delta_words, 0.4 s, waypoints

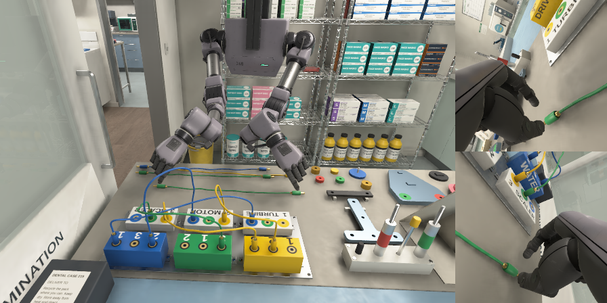R -214 493 716, -50 87 -4, -25 -19 -95, 11, tips 15 28 124, 22 64 126, 5 44 74, -11 40 66, -27 37 60. L 222 492 684, 49 87 -8, -16 19 97, 11, tips 15 -28 124, 22 -65 125, 5 -44 74, -11 -40 66, -27 -37 59. Base. Camera 537, 0 48 88, 100 -1 0

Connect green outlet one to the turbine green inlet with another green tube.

R right 2 down 30 tipaway 1 tipleft 15 close 1t500500500i500501500m500500500r500500499l500500500 L left 2 down 32 away 1 tipright 15 open 1t500500500i500500500m500500500r500500500l500500500
